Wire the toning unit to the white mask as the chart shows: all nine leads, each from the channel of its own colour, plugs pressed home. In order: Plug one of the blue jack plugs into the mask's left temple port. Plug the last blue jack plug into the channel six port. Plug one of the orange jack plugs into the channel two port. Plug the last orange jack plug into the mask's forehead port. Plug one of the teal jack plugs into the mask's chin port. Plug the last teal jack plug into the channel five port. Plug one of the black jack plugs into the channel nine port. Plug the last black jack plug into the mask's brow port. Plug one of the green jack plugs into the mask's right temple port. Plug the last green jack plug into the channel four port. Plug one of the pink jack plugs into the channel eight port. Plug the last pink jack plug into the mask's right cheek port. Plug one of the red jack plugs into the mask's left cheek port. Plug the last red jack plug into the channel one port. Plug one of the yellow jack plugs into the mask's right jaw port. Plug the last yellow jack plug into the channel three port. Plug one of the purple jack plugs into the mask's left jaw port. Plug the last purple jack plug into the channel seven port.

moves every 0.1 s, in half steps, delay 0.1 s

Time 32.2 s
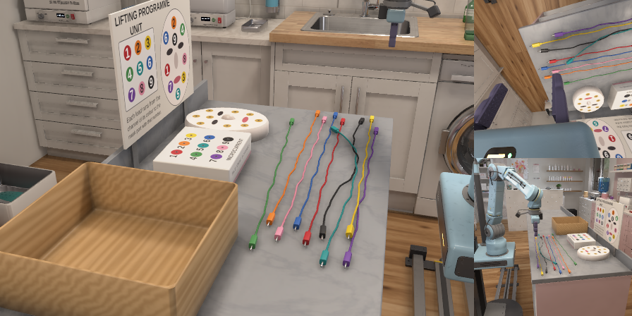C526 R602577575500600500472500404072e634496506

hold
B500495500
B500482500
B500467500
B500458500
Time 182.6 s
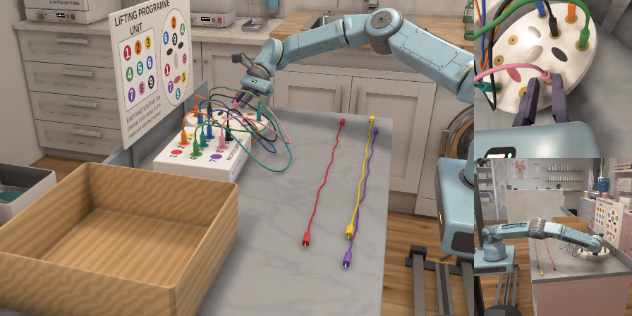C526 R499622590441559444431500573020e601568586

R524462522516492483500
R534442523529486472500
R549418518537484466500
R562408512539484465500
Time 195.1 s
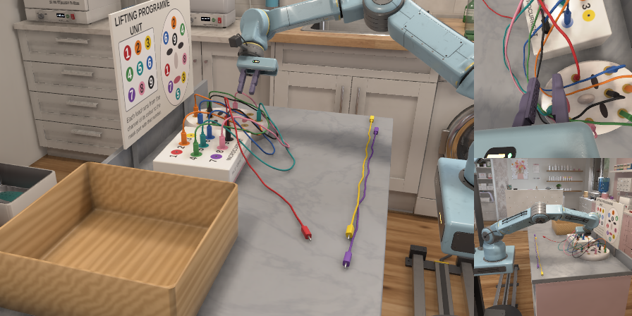C526 R505600553486574434402499520020e591548568

R524450417524436499500
R523454415523436502500
R525454412524436504500
R526460409523436506500
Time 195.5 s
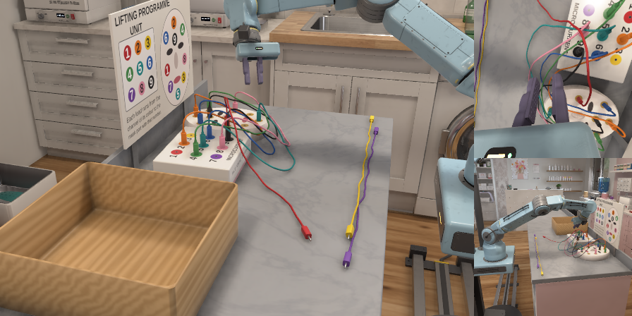C526 R510589535513585449404499473020e584539554

R525464412521436510500
R525466412520438513500e501456444
R527470411519438515500e507456447
R529474410517438516500
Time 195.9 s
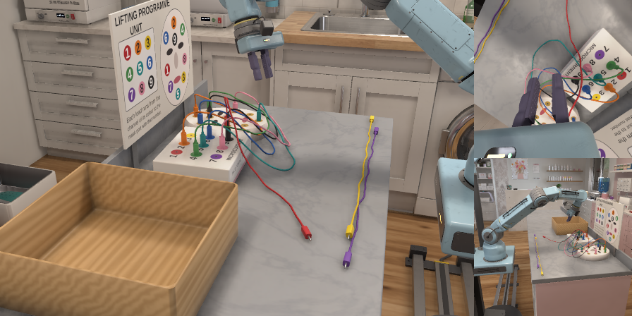C526 R516581516525593472427499431020e584529541

R527478411513440518500
R528482408512438521500
R530490412509440522500
R527494411506440521500e517474471
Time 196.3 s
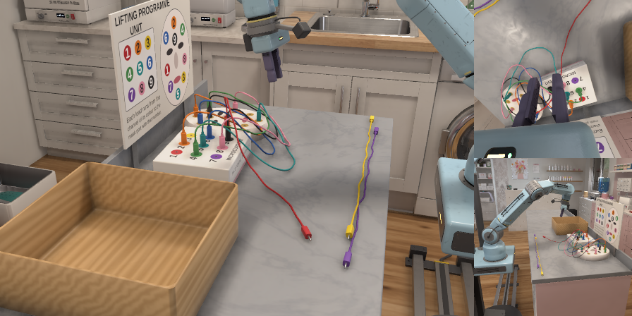C526 R522577496519598493466500406020e588520531

R528500408504438522500e515480477
R527508411501438524500e513484482
R528516412498438523500e510488488
R525526416495440522500e502496495
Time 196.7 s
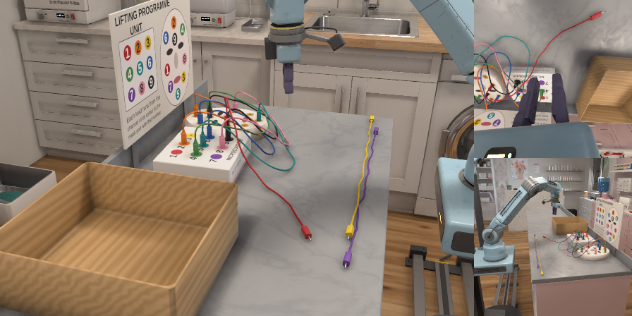C526 R528578476503600500512500401020e591517526

R524540421494438523500e495506503
R523552429491438522500
R519564439487440520500
R515574450484440517500
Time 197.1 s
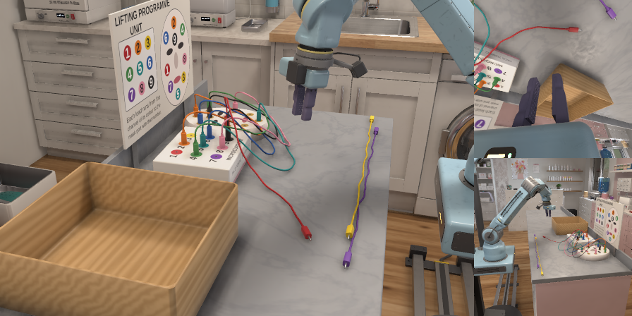C526 R533587460487599492556501417020e588520528

R512584461481438516500e456558542
R509588469480438514500e451572549
R506592477479440512500e447584551
R504590485478440509500
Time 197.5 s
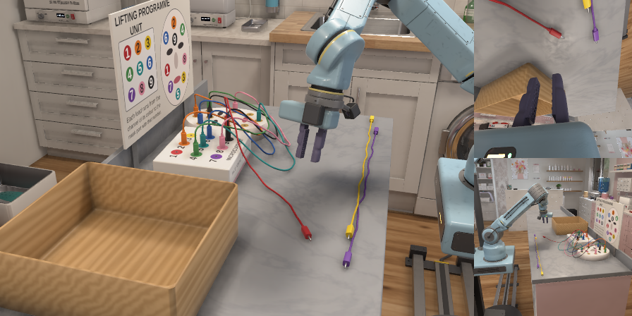C526 R536605451485595472587500452020e578534536

R501586493477438507500
R499574498476440505500
R500560500476442501500
R498548501479446499500e471614537
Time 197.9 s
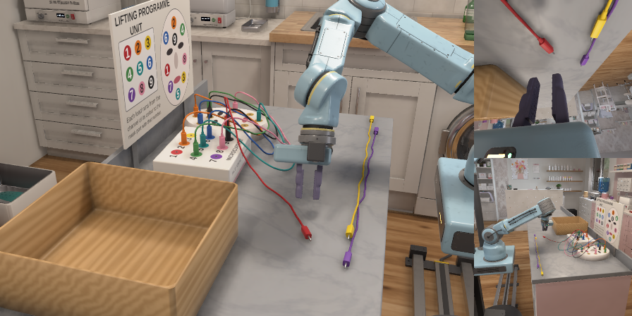C526 R537622449498587451600500496020e568558547

R499534503484458499500e479590521
R499520503490474498500e487558511
R500508500495488498500e495524503
Re498508501
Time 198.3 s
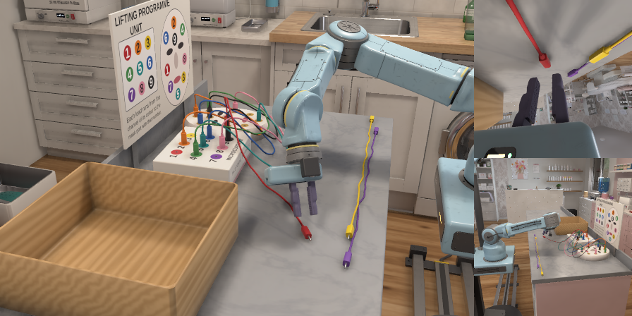C526 R537628449513582444597500523020e565572550

hold
hold
R498510496
R497520495500502500500
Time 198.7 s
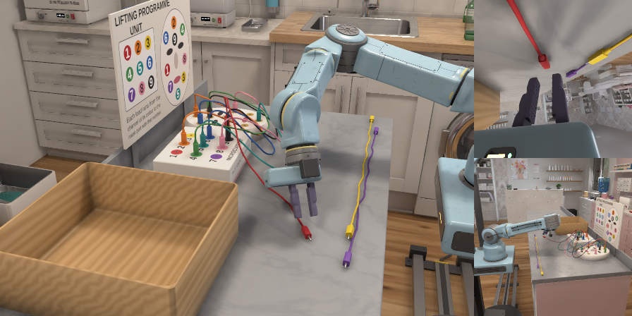C526 R537628449513582444597500523020e565572550

R498524492500504500500
R499522494500504500500
R499520498
R500518500
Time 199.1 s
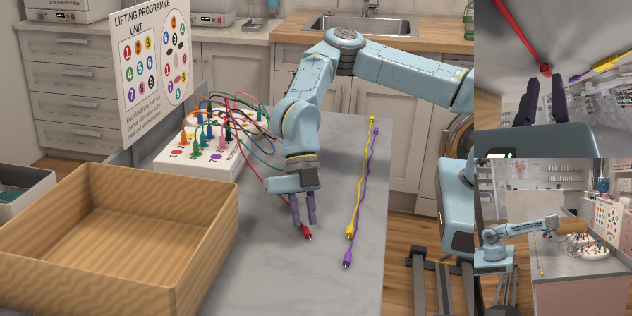C526 R537634448512582444598500521020e564574549

R500512500
R499508498
R497504499
R497502499500500500480
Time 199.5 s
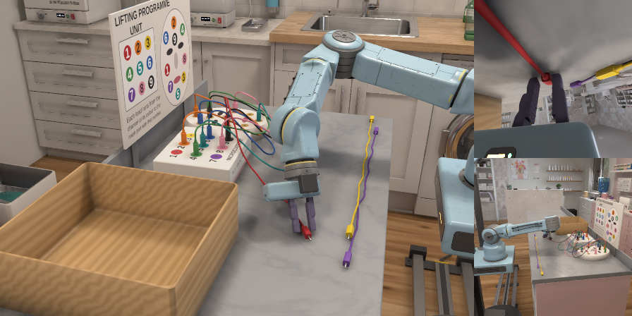C526 R536636448512582443598500521020e564575549

hold
hold
hold
R498498501
